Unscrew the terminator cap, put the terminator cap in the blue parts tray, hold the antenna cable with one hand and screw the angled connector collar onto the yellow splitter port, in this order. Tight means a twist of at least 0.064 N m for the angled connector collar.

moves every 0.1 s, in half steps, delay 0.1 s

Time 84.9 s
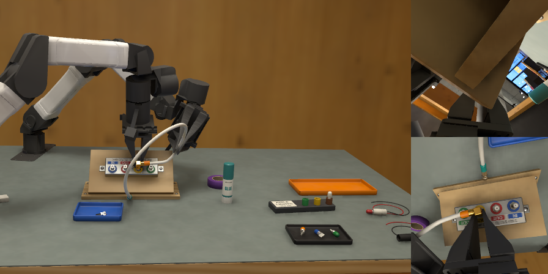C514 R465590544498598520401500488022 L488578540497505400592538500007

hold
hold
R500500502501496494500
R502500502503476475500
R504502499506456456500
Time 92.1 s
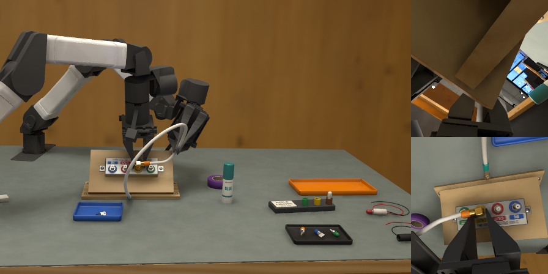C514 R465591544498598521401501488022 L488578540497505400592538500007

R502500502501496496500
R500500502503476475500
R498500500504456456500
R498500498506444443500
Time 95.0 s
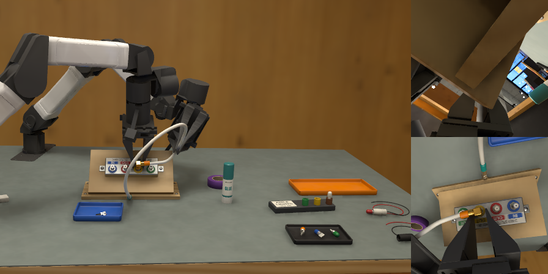C514 R465591544497598521401500488022 L488578540497505400592538500007

hold
R505502503500494492500
R505500503504472470500
R502498500507448447500
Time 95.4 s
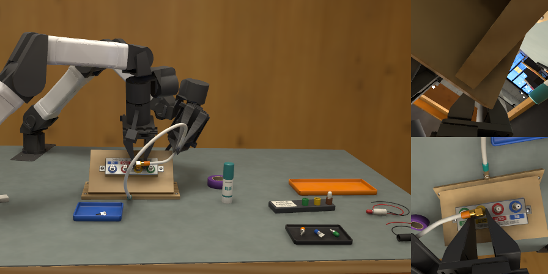C514 R465591545506597523403511477022 L488578540497505400592538500007

R502500498509432432500
R499502494508434435500
R495502495504456456500
hold
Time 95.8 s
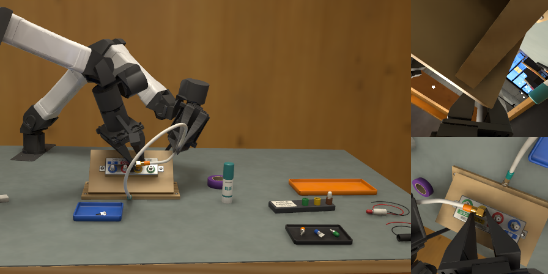C514 R465591544529590534426543449022 L488578540497505400592538500007

hold
R500500498
R500498498498500500494
hold
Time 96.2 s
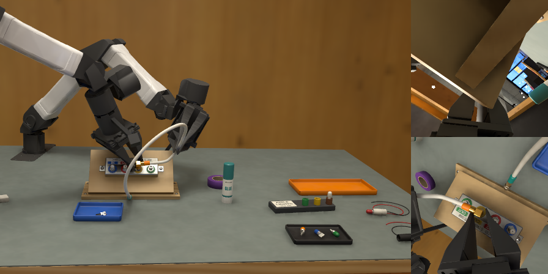C514 R465591544530589534428545447016 L488578540497505400592538500007

R500498500500500500494
R500500500
R502500500500500498496
hold
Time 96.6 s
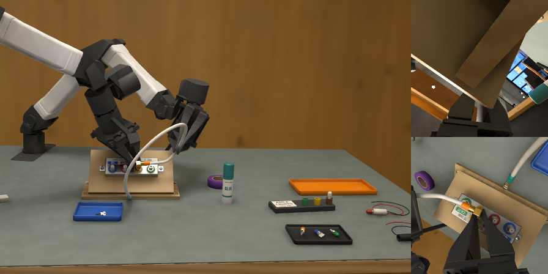C514 R465591544529589534428544447012 L488578540497505400592538500007

R504500499498504502496
R504500501498520519500
R505498503496538536500
R505498505494548544500
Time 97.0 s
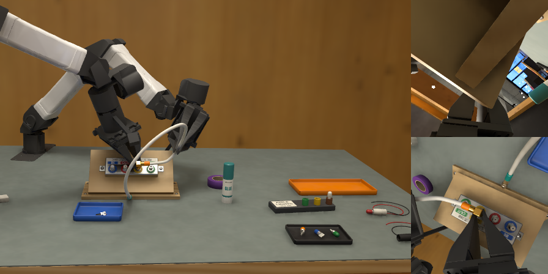C514 R465591544522593529417534456012 L488578540497505400592538500007

R505498505494548546500
R505498505496548546500
R507498505499544539500
R507500505501530522500
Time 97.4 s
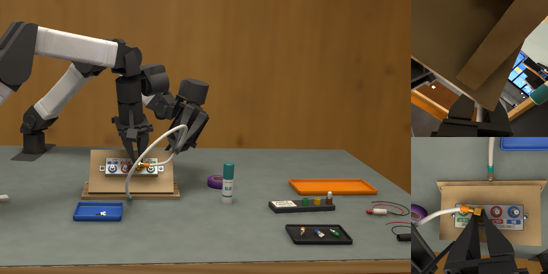C514 R465591544500598520402504482012 L488578540497505400592538499007

R507500503502514508500
hold
hold
hold
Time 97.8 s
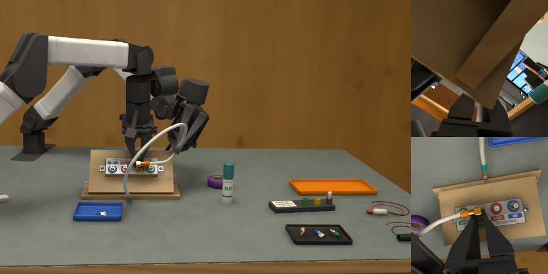C514 R465590544497598520401500487012 L488578540497505400592538500007

R507502503
R507502503502502498511
hold
hold
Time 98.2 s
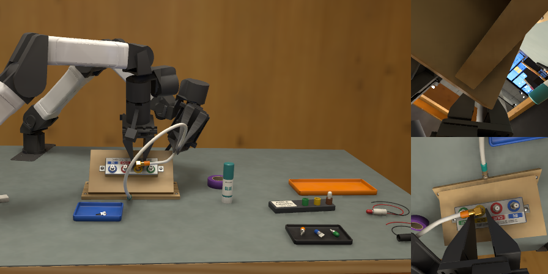C514 R465591544498598521401500488022 L488578540497505400592538500007

hold
R504500501500494492500
R503500503503470469500
R500500502506446445500
R498500498509430430500
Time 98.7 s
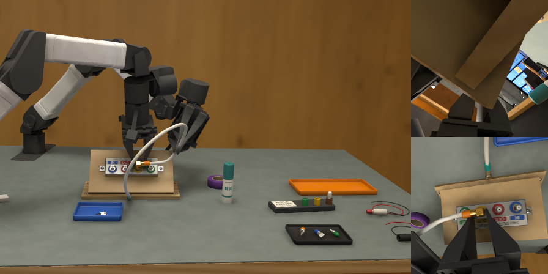C514 R465591545507597523404512476022 L488578540497505400592538500007

R497502495508436435500
R495502495503460460500
R495502495500484484500
R497500497
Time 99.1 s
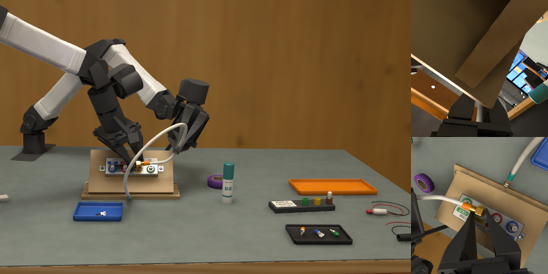C514 R465591544530589534427544448022 L488578540497505400592538500007

hold
R500500498500500500494
hold
R500498500500500498494
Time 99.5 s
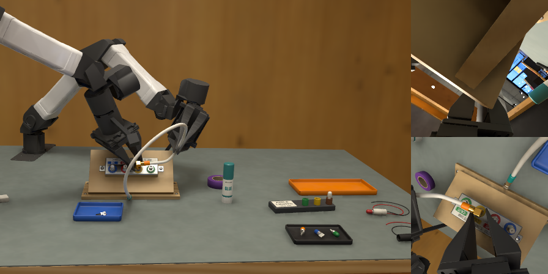C514 R465591544530589534427545448017 L488578540497505400592538500007

R502498500500500498494
hold
R500500500500500500496
hold
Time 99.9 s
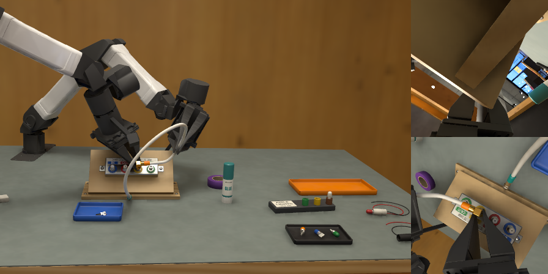C514 R465591544530589534428545448012 L488578540497505400592538500007

R500498500500500500496
R502498500499504504500
R502500502497520521500
R505500503496538538500
R505500503494548546500
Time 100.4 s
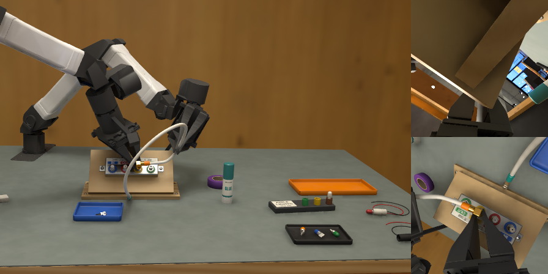C514 R465591544525592530420537453012 L488578540497505400592538500007

R505500503494550548500
R507498503496548546500
R507500503496542538500
R507500503499526521500
